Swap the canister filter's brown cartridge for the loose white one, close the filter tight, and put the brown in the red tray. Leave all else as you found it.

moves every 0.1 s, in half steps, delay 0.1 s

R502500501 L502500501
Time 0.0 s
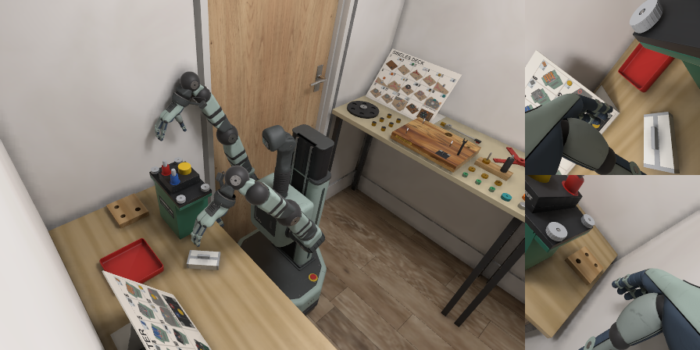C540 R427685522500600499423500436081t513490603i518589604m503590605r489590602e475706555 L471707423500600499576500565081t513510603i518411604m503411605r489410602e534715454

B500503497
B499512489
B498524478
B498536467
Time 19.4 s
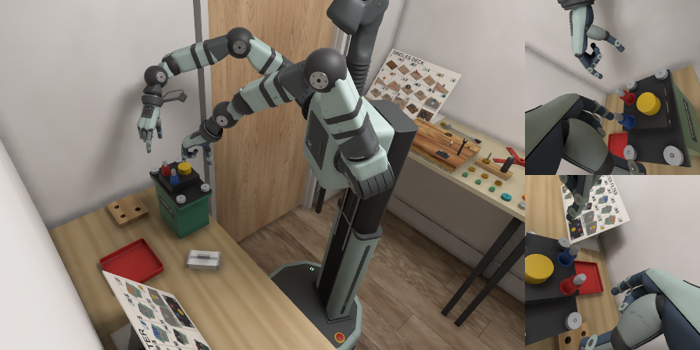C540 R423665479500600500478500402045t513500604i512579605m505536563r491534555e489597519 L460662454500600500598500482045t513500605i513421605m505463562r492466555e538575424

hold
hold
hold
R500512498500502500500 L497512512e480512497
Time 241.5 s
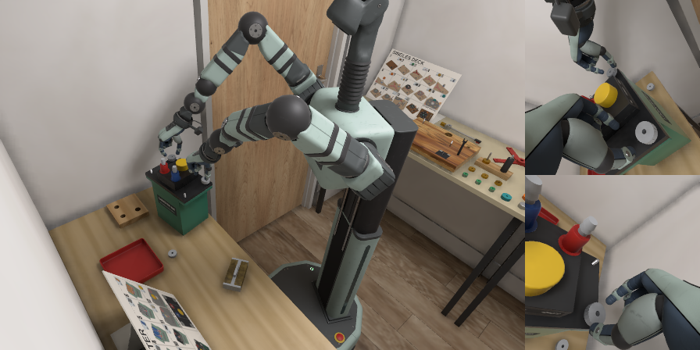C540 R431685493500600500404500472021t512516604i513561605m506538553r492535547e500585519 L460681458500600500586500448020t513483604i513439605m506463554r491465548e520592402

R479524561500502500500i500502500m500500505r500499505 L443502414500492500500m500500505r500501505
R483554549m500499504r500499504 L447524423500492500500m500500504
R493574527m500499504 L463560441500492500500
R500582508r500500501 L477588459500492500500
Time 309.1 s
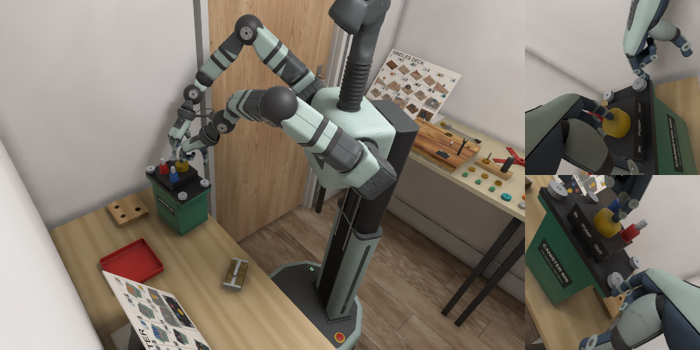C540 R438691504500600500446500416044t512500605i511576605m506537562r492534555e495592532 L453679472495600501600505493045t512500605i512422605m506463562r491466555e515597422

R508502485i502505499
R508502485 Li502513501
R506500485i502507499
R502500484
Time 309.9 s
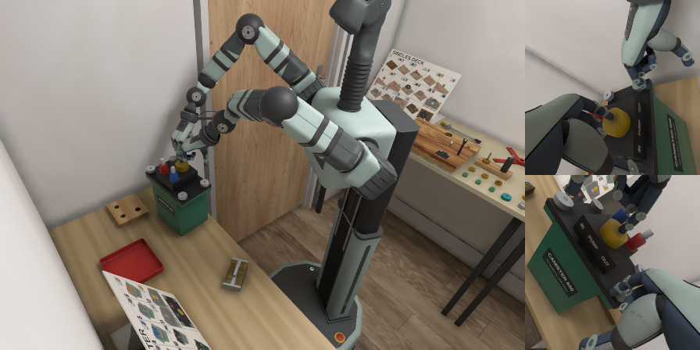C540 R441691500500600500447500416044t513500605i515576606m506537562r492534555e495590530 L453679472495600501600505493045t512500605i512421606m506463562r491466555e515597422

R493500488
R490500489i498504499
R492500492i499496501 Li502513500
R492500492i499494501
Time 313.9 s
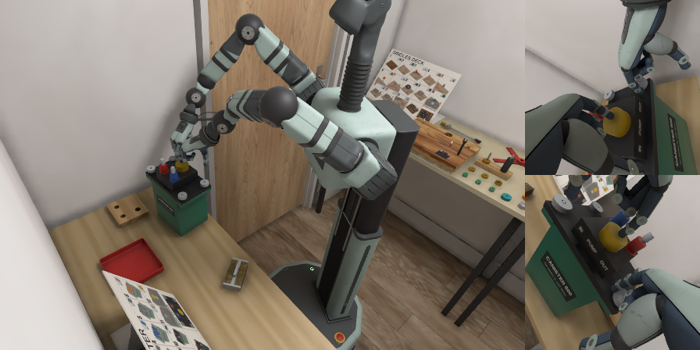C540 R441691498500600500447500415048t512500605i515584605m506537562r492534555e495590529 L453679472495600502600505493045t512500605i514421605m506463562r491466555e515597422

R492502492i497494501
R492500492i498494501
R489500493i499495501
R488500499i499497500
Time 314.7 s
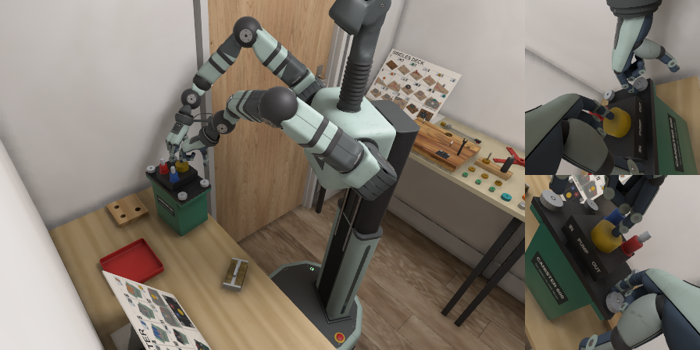C540 R437691496500600500447500415046t513500605i514580605m506537562r492534555e494592528 L453679472495600502600505493045t512500605i513421605m506463562r491466555e515597422

R487500509i497497501
R488502514i497496501
R490502516
R494502515i499493501
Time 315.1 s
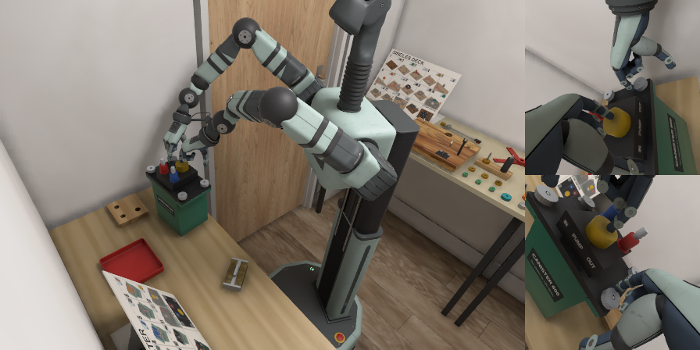C540 R435690497500600500447500415047t513500605i512582605m506537562r492534555e493593528 L453679472495600502600505492045t512500605i513421605m506463562r491466555e515597422

R496502516i499492501
R496502517i499491501
R498502518
R502502515i501491501
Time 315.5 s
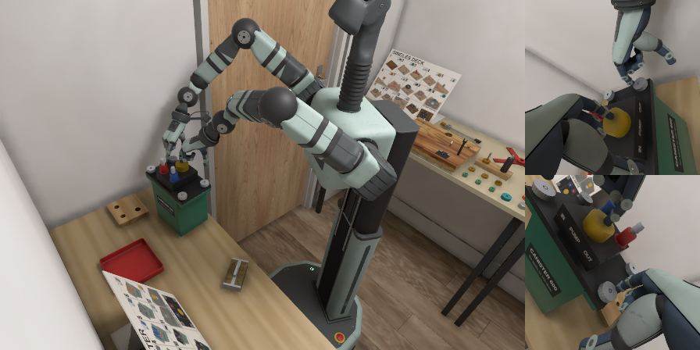C540 R434690500500600500447500415046t513500605i511581605m506537562r492534555e493594530 L453679472495600502600505492045t512500605i513421605m506463562r491466555e515597422

R505502512
R506502510i503494500
R504500509i502498500
R506500508i502501500
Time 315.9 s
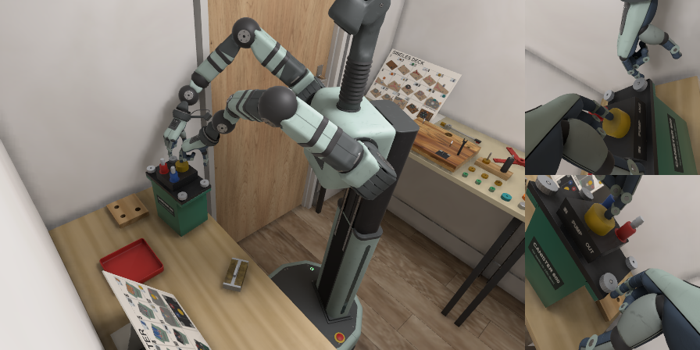C540 R434691503500600500446500416042t513500605i511573606m506537562r492534555e493594531 L453679472495600501600505493045t512500605i512421605m506463562r491466555e515597422

R509500504i501503500
R510500501i500505500 Li502514502
R510498501i500505500
R510500501
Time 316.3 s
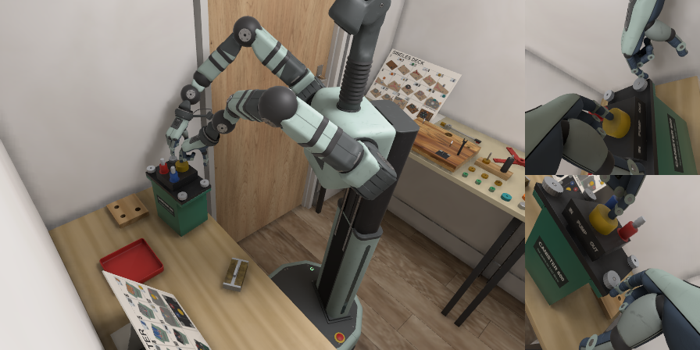C540 R437691504500600500446500416043t512500605i513575606m506537562r492534555e494592532 L453679472495600501600505493045t512500605i512422606m506463562r491466555e515597422

R509500496i500504500
R510500492i500503499 Li502514501
R509500488
R510500486i502504499
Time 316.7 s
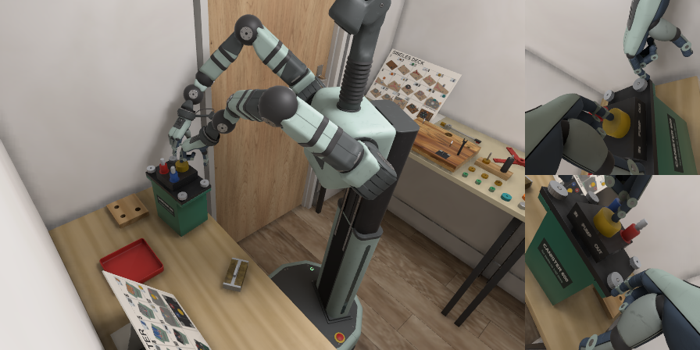C540 R438691504500600500446500416044t513500605i511577606m506537562r492534555e495592532 L453679472495600501600505493045t512500605i512422606m506463562r491466555e515597422

R510500486
R510500484i504507500 Li503513500
R506500483 Li503513500
R502500482i502508499
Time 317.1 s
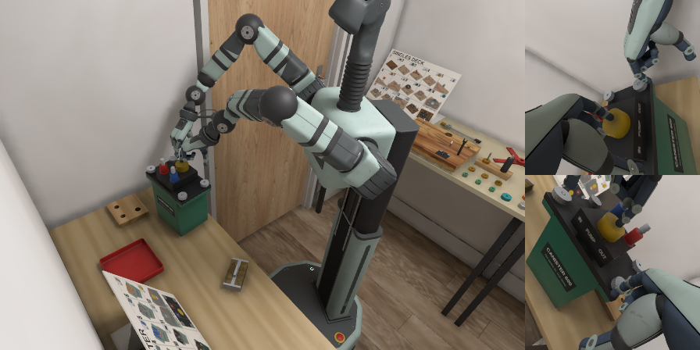C540 R440691503500600500446500416044t513500605i512575606m506537562r492534555e495591531 L453679472495600501600505493045t512500605i512421606m506463562r491466555e515597422

R501500482
R499500481i502511498e498502501
R499500481i501513498e498502501 Le488518499
R499498479i501516498 Li503514501
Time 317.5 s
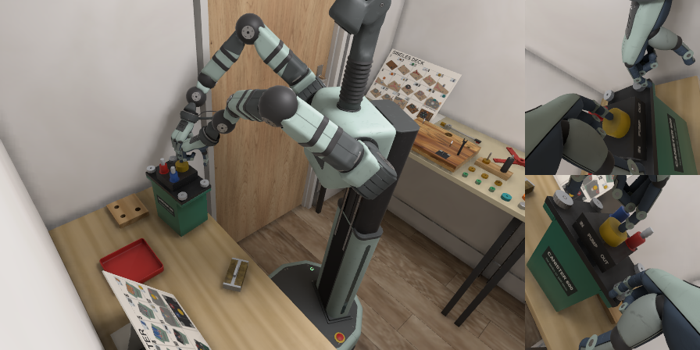C540 R441691501500600501446501416042t513500605i513571606m506537562r492534555e495590530 L453679472495600501600505493045t512500605i512421605m506463562r491466555e515597422

R498496485i500513497
R497492495i498507498
R500490502i498496501
R501488502i498492502
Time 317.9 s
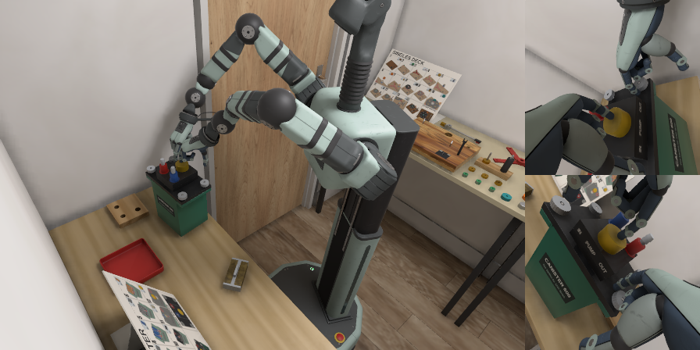C540 R441690498500600500447500415049t513500605i514587604m506537562r492534555e496590530 L453679472495600502600505493045t512500605i514422605m506463562r491466555e514598422

R500488500 Li501514502
R498488500
R497492497
R496496493 Li502514501
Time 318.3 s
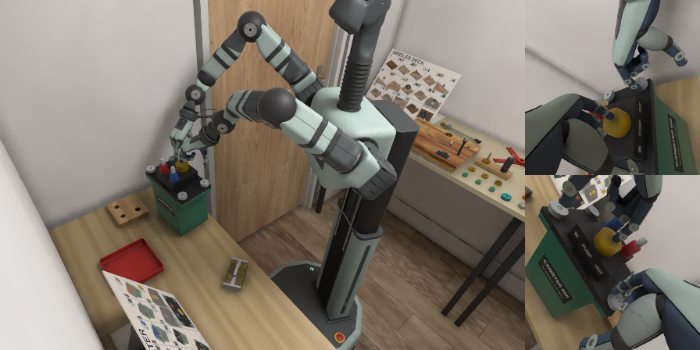C540 R441687498500600500447500415045t512500605i512579606m506537562r492534555e497588530 L453679472495600502600505493045t512500605i513421606m506463562r491466555e514598422

R494498490
R494498490
R495498488
R495498488
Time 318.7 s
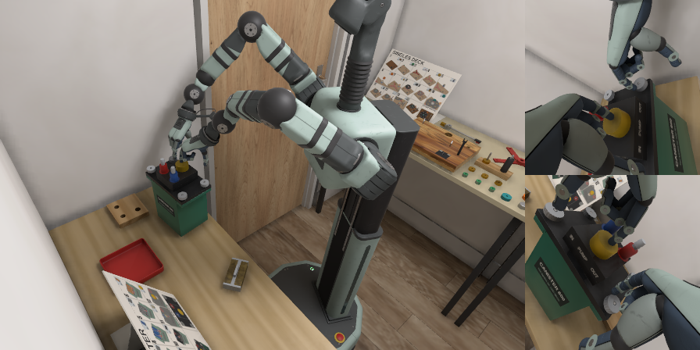C540 R440686497500600500447500416045t513500605i512579606m506537562r492534555e497588529 L453679472495600502600505493045t512500605i513422606m506463562r491466555e514598422

R492498490
R492498490
R494498490
R494498490
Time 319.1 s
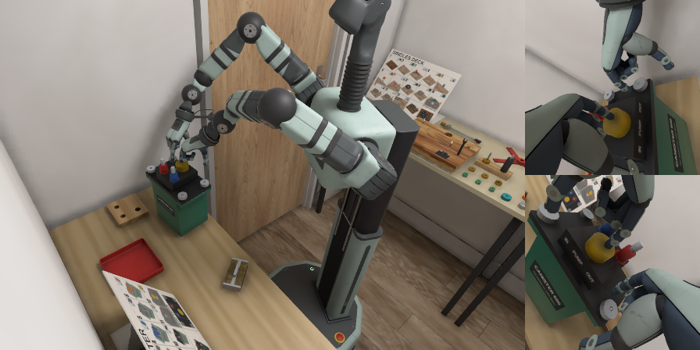C540 R439686494500600500447500416045t513500605i512579606m506537562r492534555e496589528 L453679472495600502600505493045t512500605i513422606m506463562r491466555e514597422

R494500490
R494500490 Li502513500
R492500490
R494500490
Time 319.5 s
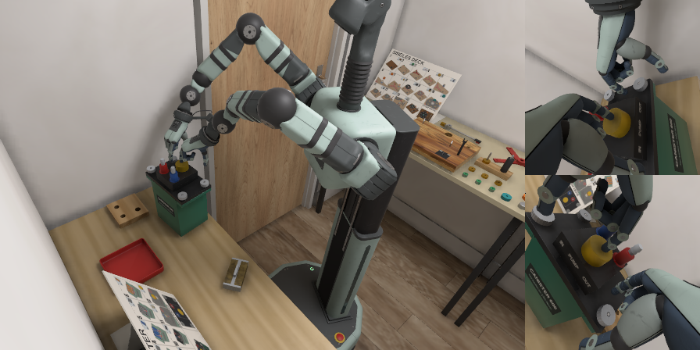C540 R437685492500600500447500416045t513500605i512579606m506537562r492534555e496589526 L453679472495600502600505493045t512500605i513421605m506463562r491466555e514598422

R498500493
hold
hold
Li501513502
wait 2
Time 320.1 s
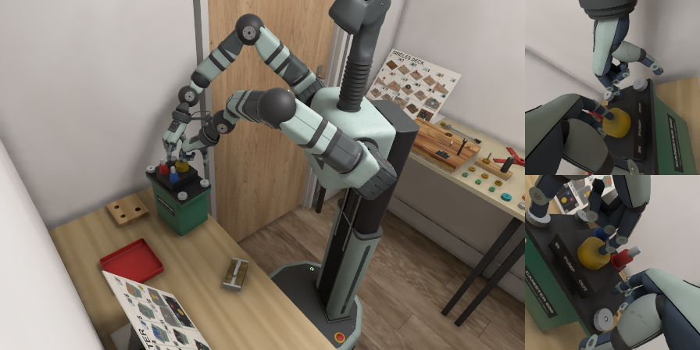C540 R437685491500600500447500415045t513500605i512579606m506537562r492534555e496589526 L453679472495600502600505493045t512500605i513421605m506463562r491466555e514598422

R500502500
Li502514501
hold
hold
R491506512 Li502514501
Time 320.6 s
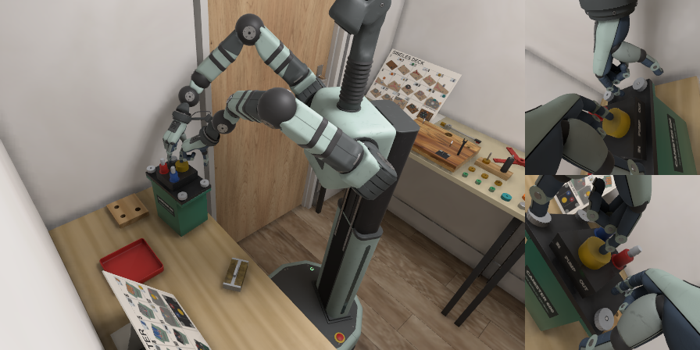C540 R437686491500600500447500416045t513500605i512579606m506537562r492534555e495589526 L453679472495600502600505493045t512500605i512421605m506463562r491466555e514598422

R482514524
R485524519 Li502514501
R494530509
R498520501
